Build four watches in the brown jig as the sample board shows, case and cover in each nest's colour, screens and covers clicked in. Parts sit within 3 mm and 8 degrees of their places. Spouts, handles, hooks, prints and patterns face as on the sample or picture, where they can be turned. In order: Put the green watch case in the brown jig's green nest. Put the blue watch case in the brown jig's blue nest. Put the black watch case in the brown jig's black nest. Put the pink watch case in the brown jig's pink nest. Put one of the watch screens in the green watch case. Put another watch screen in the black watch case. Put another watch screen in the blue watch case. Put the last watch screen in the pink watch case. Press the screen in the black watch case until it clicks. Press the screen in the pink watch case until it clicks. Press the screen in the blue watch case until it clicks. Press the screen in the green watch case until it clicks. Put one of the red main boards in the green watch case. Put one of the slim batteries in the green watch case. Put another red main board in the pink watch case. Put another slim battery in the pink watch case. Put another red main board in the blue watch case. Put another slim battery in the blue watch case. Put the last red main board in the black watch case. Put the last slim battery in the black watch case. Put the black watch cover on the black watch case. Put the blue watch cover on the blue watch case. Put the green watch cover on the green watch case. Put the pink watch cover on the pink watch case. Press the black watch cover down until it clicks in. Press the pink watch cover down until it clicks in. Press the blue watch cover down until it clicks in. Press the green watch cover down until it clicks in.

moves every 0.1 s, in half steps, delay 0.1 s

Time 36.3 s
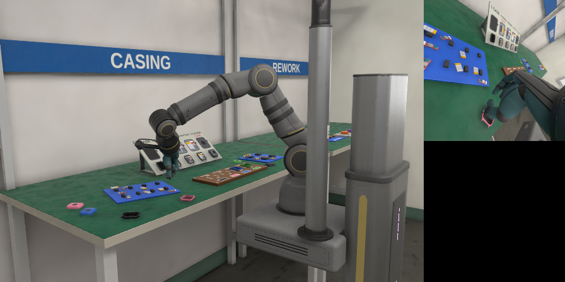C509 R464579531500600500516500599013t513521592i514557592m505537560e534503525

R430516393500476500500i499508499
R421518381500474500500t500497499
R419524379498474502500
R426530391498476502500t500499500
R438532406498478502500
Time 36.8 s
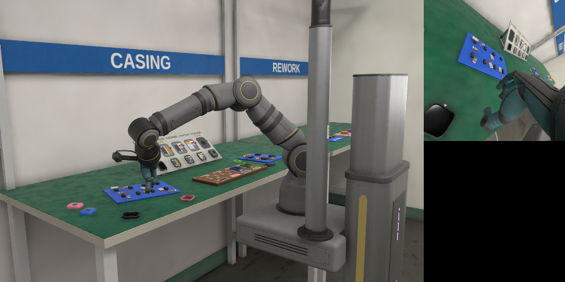C509 R450583508501600500500500600030t512510591i513569591m505537562e520513518

R455532432500484502500
R470530455500490502500
R483522477500494502500
hold
hold
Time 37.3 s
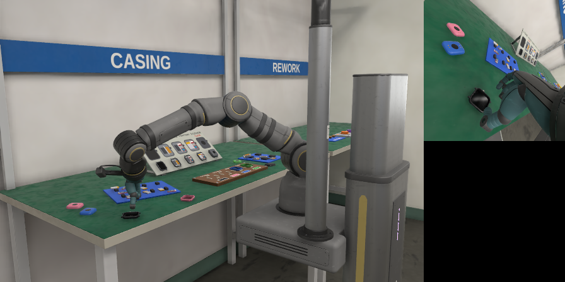C509 R442589496500600500491500600030t513510591i513569591m505537562e512523510

hold
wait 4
R500510502
R498520500
R496530498
R496530498
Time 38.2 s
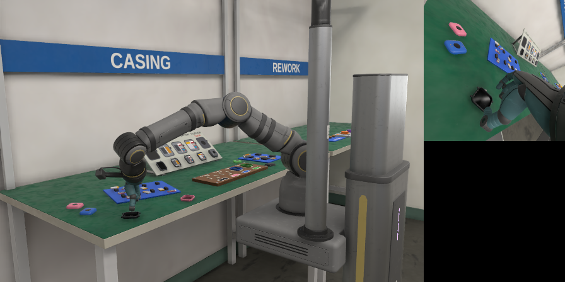C509 R442590496500600500490500600030t513510591i513569591m505537562e512524510

R496526500
R498520502
R500512502
hold
hold
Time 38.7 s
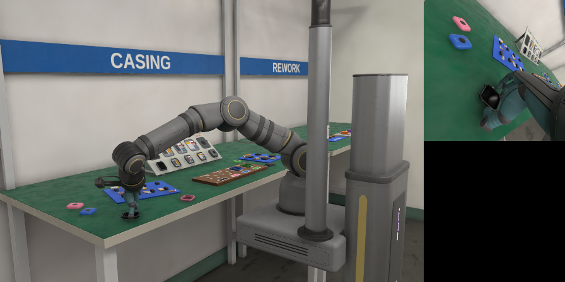C509 R441595495500600500490500600030t513510591i513569591m505537562e510526509

hold
hold
Rt501504499i501495500
hold
Rt501505500
Rt500504500i500495500
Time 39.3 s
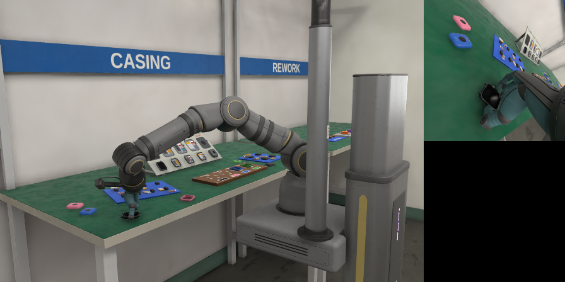C509 R441596495500600500490500600024t514514590i514565591m505537562e510526509

Ri500495500
Rt499500500i500499500
Ri500499499m500500499
Rm500500498
Rt501502499i501497499m500500497
hold
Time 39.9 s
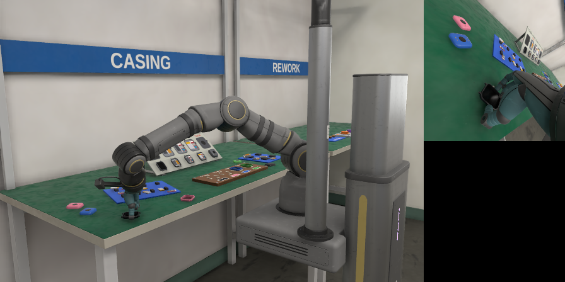C509 R441596495500600500490500600023t513514591i514563591m505537561e510526509

Ri500498500m500500497
Rt500502500i500498500
hold
hold
R500490502
